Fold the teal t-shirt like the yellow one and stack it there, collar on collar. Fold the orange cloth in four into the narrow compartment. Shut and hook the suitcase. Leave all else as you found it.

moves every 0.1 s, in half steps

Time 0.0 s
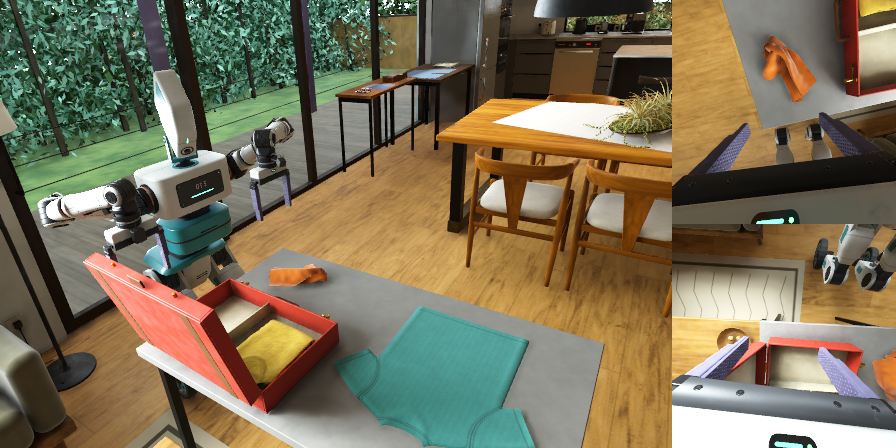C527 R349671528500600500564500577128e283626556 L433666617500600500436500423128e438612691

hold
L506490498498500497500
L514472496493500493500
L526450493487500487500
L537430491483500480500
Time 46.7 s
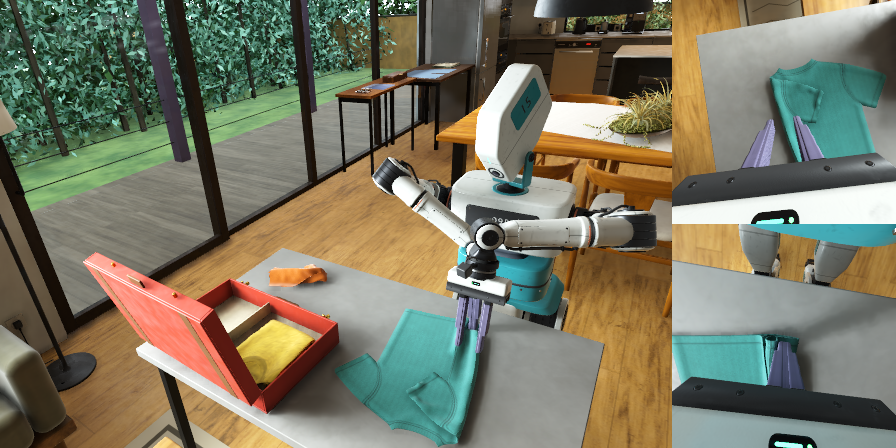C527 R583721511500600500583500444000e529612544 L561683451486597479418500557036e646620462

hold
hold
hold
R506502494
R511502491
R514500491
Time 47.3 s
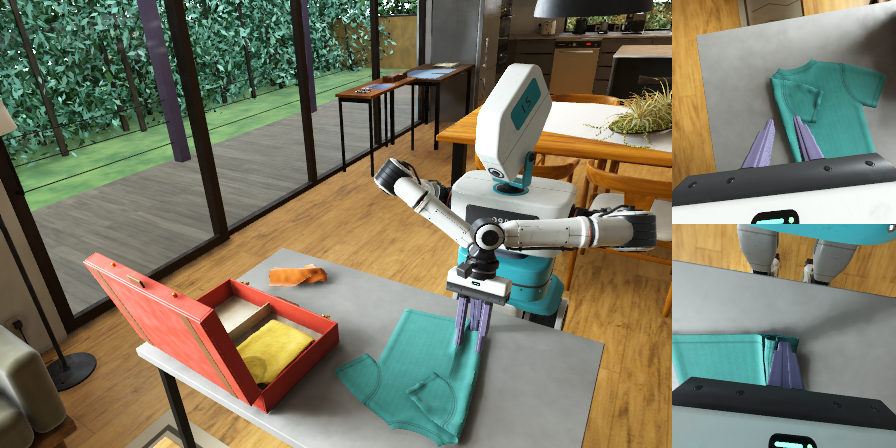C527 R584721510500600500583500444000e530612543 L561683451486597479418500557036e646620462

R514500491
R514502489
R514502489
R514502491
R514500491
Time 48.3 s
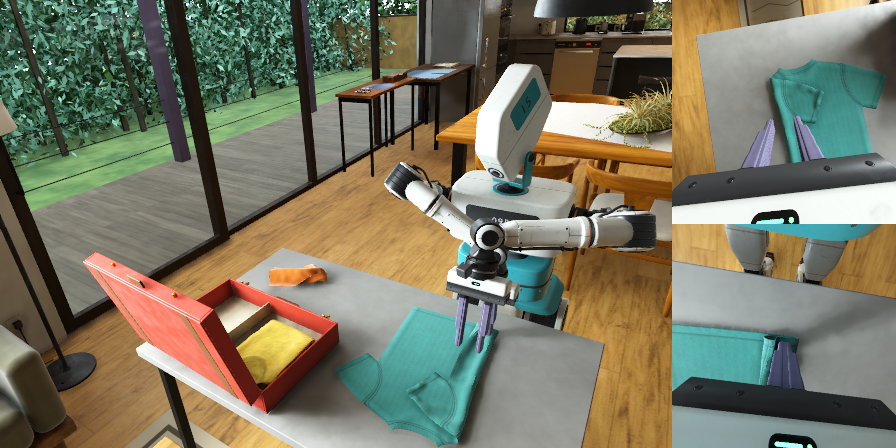C527 R592721505500600500583500444000e537614538 L561683451486597479418500557036e646620462

R512502490
R514502491
R515500490
R515500490
R514502491
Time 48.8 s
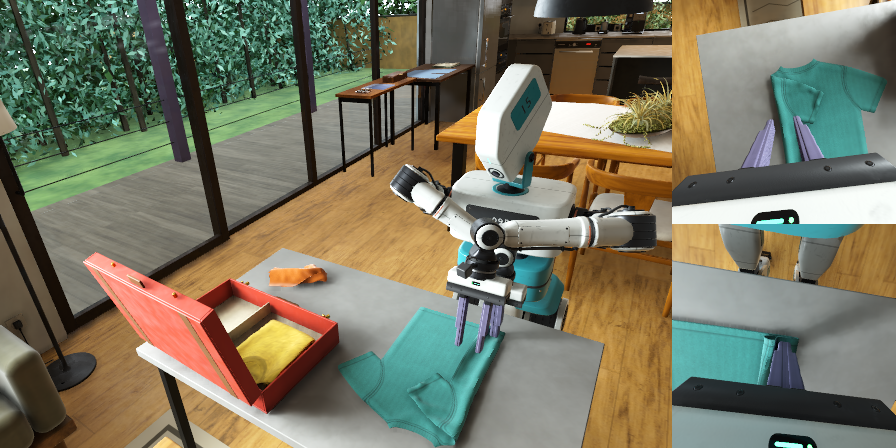C527 R596721503500600500583500444000e540614536 L561683451486597479418500557036e646620462

R512502490
R512500490
R508500495
hold
hold
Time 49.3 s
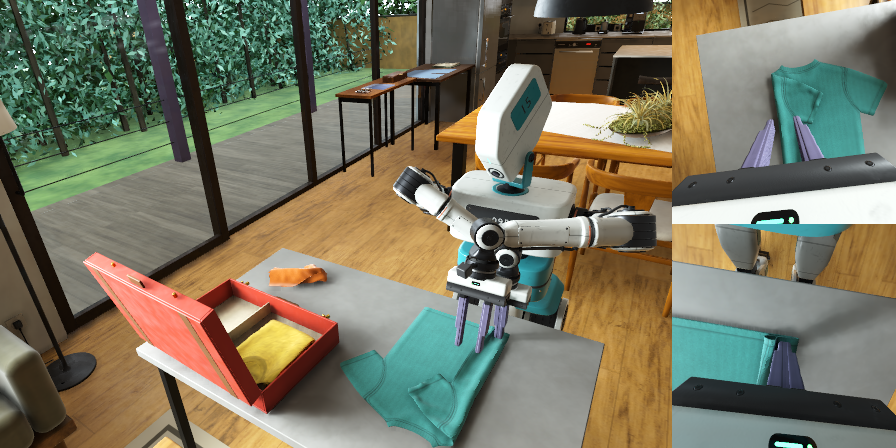C527 R598721501500600500583500444000e542615534 L561683451486597479418500557036e646620462

R498486501500500500534 L500500500502500499493
R496466500
R489448505
R481442512
R462452522e466470543
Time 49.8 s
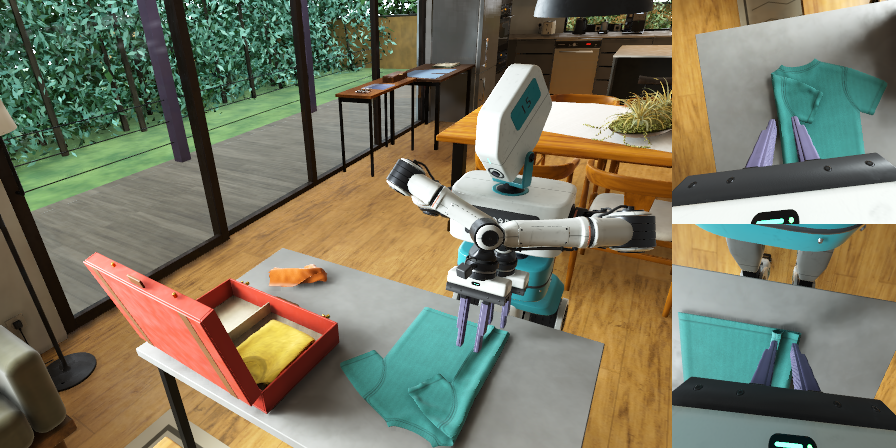C527 R595709503500600500583500444034e538611539 L561683451486597479418500557029e645620462

R443468529500500500500 L501500502
R433476533 L506500510
R434476534 L514498519502498499500
R436476533 L525496532503498498500
R434476534e455492564 L529494543505500497500
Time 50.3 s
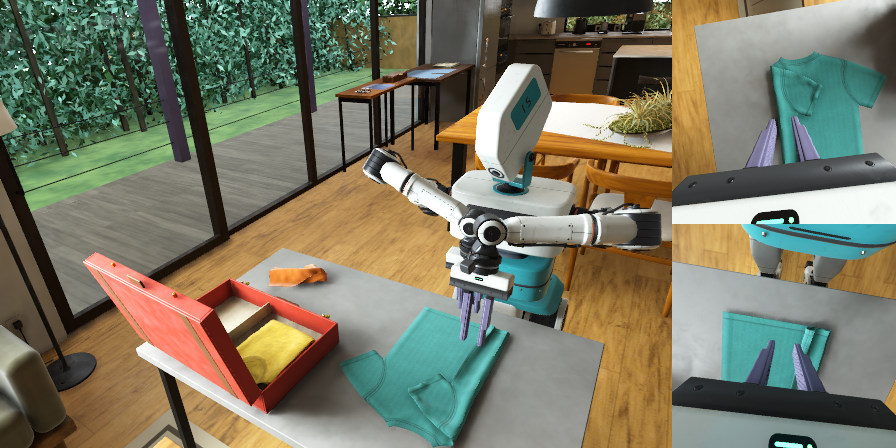C527 R577702512501600500583499444034e523608554 L565682456487597481417500556029e648619462

R434476534 L531496549507500496500
R435476532 L527498551507500496500e512486504
R431480522501500502500 L523498552507500496500
R428484512499500503500 L521498553506500494500
R425490505 L521500553506500494500
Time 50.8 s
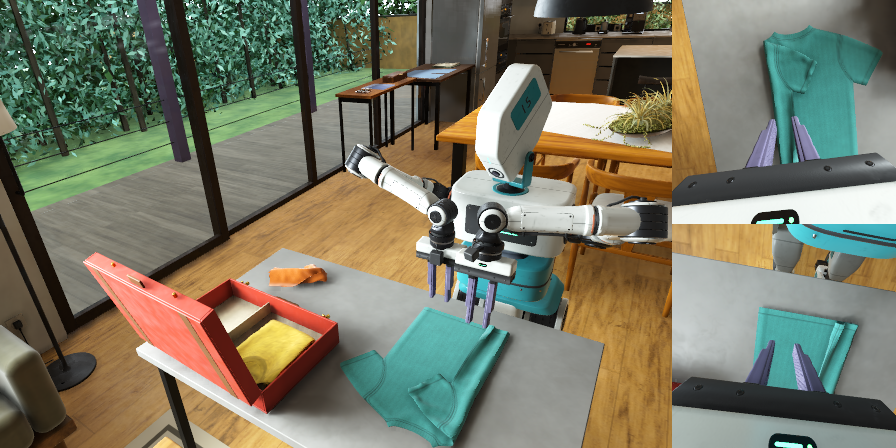C527 R557696518500600499583499444034e511609572 L572682471491599486417500556029e651616463

R423492501499500503500e475514546 L521500555507500496500
R422492500498500504500e479514546 L520500554507500496500
R422490500e480516543 L521500553505500497500
R422490500499500503500 L521500553505500497500
R423490499498500504500 L519500552507500496500
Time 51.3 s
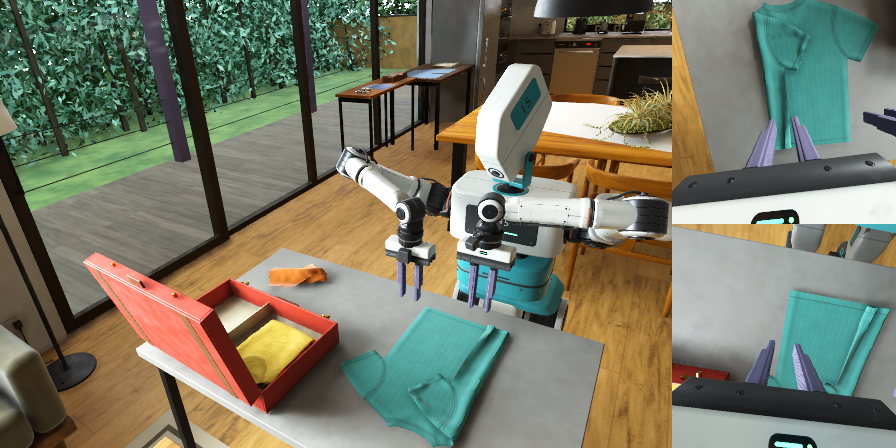C527 R535694517499600497583500444034e504614585 L577682486494599491417500556029e651614464

R423492499 L507506552507500496500
R424494496498500501500 L494512551505500497500
R431504480497500502500e494510506 L485516552505500497500e464494518
R442512463 L480518551505500497500
R450518451 L478518547505500497500
